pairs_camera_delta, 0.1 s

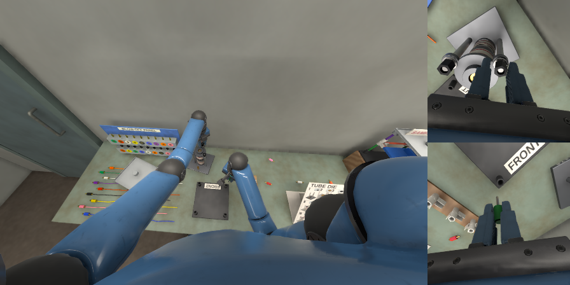R 89 191 760, -4 52 85, -81 -52 28, 13. L -74 7 898, 0 59 81, 84 -44 32, 26. Base. Camera 901, 0 -59 -81

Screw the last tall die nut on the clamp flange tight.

R: position x=+0 y=+0 z=+0 grip=-13 | L: position x=+1 y=-1 z=+0 rotation rx=+0.0 ry=-3.8 rz=-5.2 grip=+5 | base forward=+0 left=+0 turn_left=+0.0
